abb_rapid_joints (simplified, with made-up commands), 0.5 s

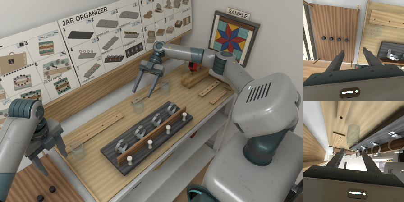R joints 84 40 -84 66 -38 83 -85, 671 -161 134, -27 80 -54, -95 -31 1, 74. L joints 102 58 -85 106 100 -102 65, 564 355 185, 0 0 -100, 26 -97 0, 77. Torso joints 617. Base. Camera 13 413 887, 52 -51 -68, -70 -71 0
T_ROB_R: MoveAbsJ [83.7,39.7,-83.6,66.3,-38.3,83.3,-85.3], v10, fine, tool0;
T_ROB_R: g_MoveTo 74.1;
T_ROB_L: MoveAbsJ [101.9,57.6,-85.2,105.8,100.0,-102.1,64.5], v10, fine, tool0;
T_ROB_L: g_MoveTo 76.7;
Set_torso [617.4];
Set_base [0.0,0.0,0.0];

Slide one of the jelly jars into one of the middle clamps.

T_ROB_R: MoveAbsJ [82.1,40.1,-82.5,66.2,-37.2,80.5,-84.8], v30, fine, tool0;
